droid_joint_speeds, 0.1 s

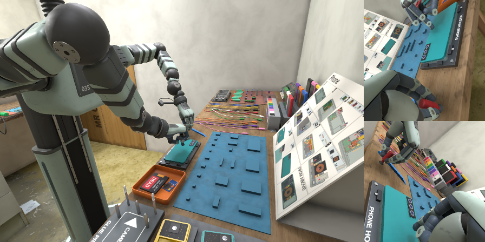R joints 106 10 34 120 -15 43 -67, 422 58 44, 21 24 -95, 61 72 32, 0, tips 18 37 68, 14 41 105, 5 36 63, -9 34 56. L joints 117 74 31 130 18 18 -95, 391 232 29, 6 0 -100, -75 66 -5, 5, tips 12 -31 105, 20 -49 105, 6 -48 106, -9 -36 47. Torso joints 721. Base. Camera 614 -508 381, -29 88 -38, 95 29 -6

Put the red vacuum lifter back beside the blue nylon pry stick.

[0.40, 0.30, -0.07, 0.42, 0.16, -0.01, 0.17, 1.00, 0.000, 0.000, 0.000, 0.000, 0.000, 0.000, 0.000, 0.000, 0.000, 0.000, 0.000, 0.000, -0.13, -0.05, -0.02, -0.03, -0.17, 0.04, -0.05, 1.00, 0.000, 0.000, 0.000, 0.000, 0.000, 0.000, 0.000, 0.000, 0.000, 0.000, 0.000, 0.000, 0.000, 0.000, 0.000, 0.00]
